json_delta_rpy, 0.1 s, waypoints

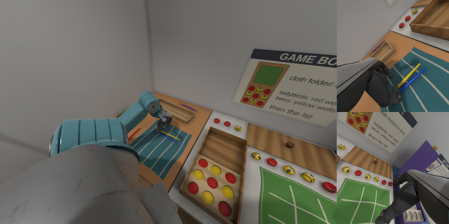R 572 -101 207, 0 0 -100, 100 0 0, 96, tips 15 -12 123, 21 106 124, 4 106 125. L 338 458 46, -15 -7 -99, -90 -39 16, 13, tips 17 -27 106, 18 -66 108, 6 -44 74. Base. Head 60 38. Camera 140 74 505, 39 68 -62, 86 -50 0

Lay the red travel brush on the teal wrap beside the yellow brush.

{"right": {"position": {"x": -0.2, "y": 0.2, "z": 0.0}, "rotation": {"roll": -0.2, "pitch": 0.0, "yaw": 0.0}}, "left": {"position": {"x": -36.5, "y": 14.9, "z": 5.2}, "rotation": {"roll": -0.3, "pitch": -3.6, "yaw": -16.8}, "grip": 0.14, "thumb": {"thumb_x": -0.1, "thumb_y": 0.0, "thumb_z": -0.1}, "index": {"index_x": 0.0, "index_y": 0.0, "index_z": -0.1}, "middle": {"middle_x": 0.0, "middle_y": 0.1, "middle_z": -0.8}}, "base": {"forward": 0.3, "left": 0.0, "turn_left": 0.0}, "head": {"pan": -0.1, "tilt": 0.0}}
